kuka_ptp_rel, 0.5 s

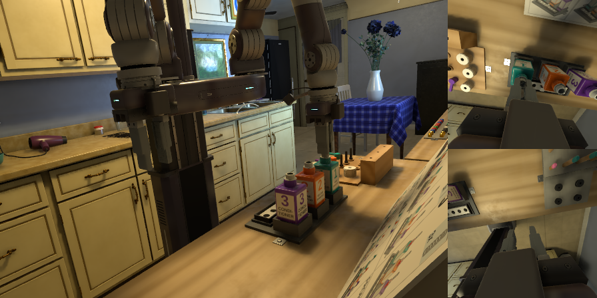R joints 40 22 19 124 0 15 -41, 285 -374 228, -1 1 -100, 1 -100 -1, 30. L joints -22 29 42 92 -1 17 23, 390 58 148, 1 0 -100, 1 -100 0, 11. Torso joints 877. Base. Camera 715 -634 347, -69 69 -23, 72 68 -11

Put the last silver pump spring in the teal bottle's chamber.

L: PTP_REL {A1 0.34, A2 -0.07, A3 -0.06, A4 0.06, A5 1.63, A6 0.07, A7 -1.90}
L: GRIP(20.9)
